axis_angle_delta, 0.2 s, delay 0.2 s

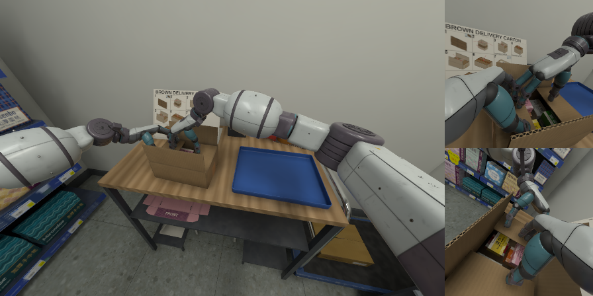R 768 134 119, 0 -1 -100, 29 96 -1, 102, tips 22 -1 154, 30 121 155, 6 122 155. L 776 206 123, -14 -70 -70, -94 31 -11, 83, tips 22 -7 153, 30 -109 154, 6 -110 155. Base. Camera 224 -5 536, 79 -4 -61, -6 -100 0

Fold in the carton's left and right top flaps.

right position: 0.1 -0.1 -0.3; rotation: 0.98 0.18 -0.05 0.1; gripper: 10.6; thumb: -0.1 -0.3 0.0; index: 0.0 0.0 0.0; middle: 0.0 0.0 0.0
left position: 1.2 4.0 1.3; rotation: -0.01 0.07 -1.00 0.5; gripper: 6.6; thumb: 0.0 -0.9 0.0; index: 0.0 1.0 0.0; middle: 0.0 0.8 0.0
base: 0.0 0.0 0.0
